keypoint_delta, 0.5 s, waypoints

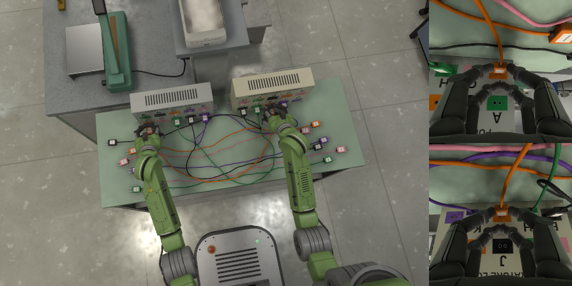R 227 1108 419, -11 68 73, -99 0 -14, 17, tips 18 -14 146, 18 19 146, -18 4 147, -18 -5 147. L -249 1109 341, -18 68 71, -97 0 -25, 18, tips 19 17 147, 18 -18 146, -18 -5 146, -18 6 145. Base. Camera 2014, 0 97 25, 100 0 0

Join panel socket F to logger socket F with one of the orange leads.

R502526483480444536510444540t500522489i500467483m500463474r500537475 L505526484506446540476446533t500489496i500517494m500515492r500485492
